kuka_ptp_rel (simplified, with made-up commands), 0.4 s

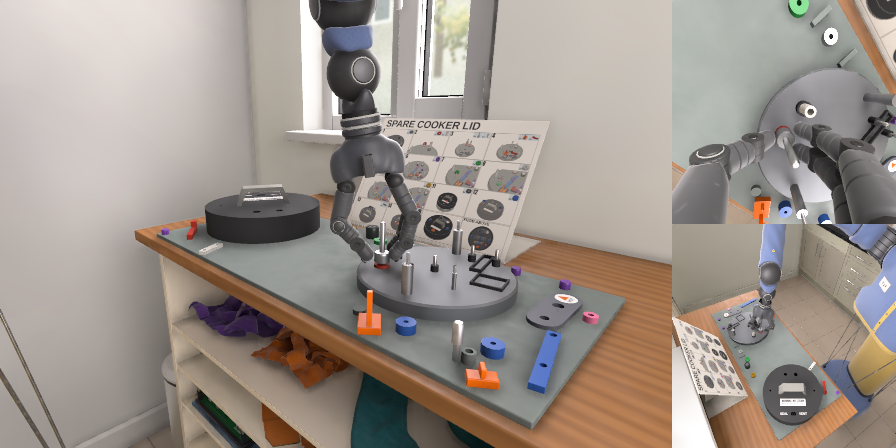R joints 118 28 -133 118 -57 0 -159, 704 -174 63, 15 -7 -99, 87 -46 16, 22, tips 0 -23 177, 15 22 178, -15 21 178. Torso joints 719. Base. Camera 362 -701 278, 43 86 -27, 89 -45 -1

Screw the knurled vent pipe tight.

PTP_REL {A1 -4.33, A2 2.35, A3 6.10, A4 -4.62, A5 -5.85, A6 6.65, A7 32.88}
GRIP(0.7)
SET_thumb({thumb_x 0.0, thumb_y 1.2, thumb_z 0.1})
SET_index({index_x 0.0, index_y -4.8, index_z 0.1})
SET_middle({middle_x 0.0, middle_y -3.9, middle_z 0.1})
